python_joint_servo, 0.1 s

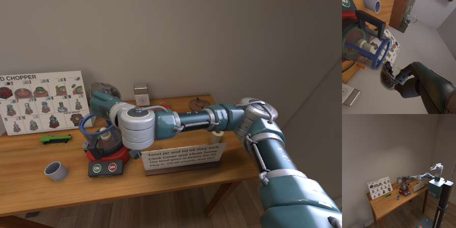R joints 82 24 -79 126 12 -69 -4, 529 123 292, 97 -4 -23, 6 100 6, 0, tips 14 41 124, 24 52 125, 6 55 126, -10 43 56, -22 42 50. Torso joints 689. Base. Camera 137 -14 557, 74 -11 -67, -15 -99 0
arm.servo_j([1.435, 0.416, -1.382, 2.200, 0.209, -1.202, -0.070])
arm.gripper.move(0.000)
arm.move_thumb(0.014, 0.041, 0.124)
arm.move_index(0.024, 0.052, 0.125)
arm.move_middle(0.006, 0.055, 0.126)
arm.move_ring(-0.010, 0.043, 0.056)
arm.move_little(-0.022, 0.042, 0.050)
torso.move(0.689)
base.move(0.000, 0.000, 0.000)

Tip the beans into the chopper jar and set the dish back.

arm.servo_j([1.449, 0.391, -1.423, 2.212, 0.148, -1.240, -0.111])
arm.move_thumb(0.025, 0.086, 0.093)
arm.move_index(0.017, 0.030, 0.112)
arm.move_middle(0.004, 0.026, 0.104)
arm.move_ring(-0.010, 0.043, 0.055)
